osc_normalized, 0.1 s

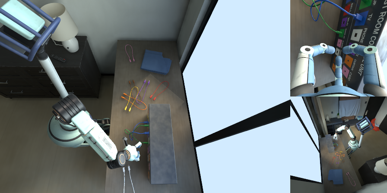R 388 -305 195, 48 23 -85, 83 -45 34, 23, tips 0 -19 133, 17 10 133, -17 10 133. Base. Camera 369 -411 1208, 13 43 -89, 98 -20 5

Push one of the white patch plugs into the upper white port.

[-0.021, -0.060, -0.032, 0.001, 0.000, 0.074, 0.68, 0.000, 0.000, 0.000, 0.000, 0.000, 0.000, 0.000, 0.000, 0.000, 0.000, 0.000, 0.000]
